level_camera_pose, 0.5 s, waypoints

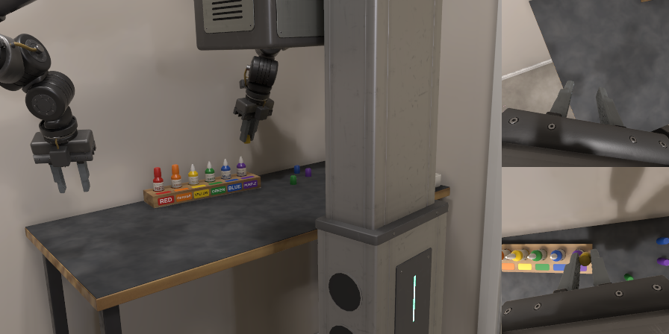R -23 276 1558, -25 93 28, 74 0 67, 18. L -378 277 1069, -2 93 37, 100 0 6, 38. Base. Camera 425, -1 23 97, 100 4 0
R494569639475593528574500567018 L405569517498593537600500506038 B500500500

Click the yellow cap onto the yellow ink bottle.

R459570617473593526570500571000
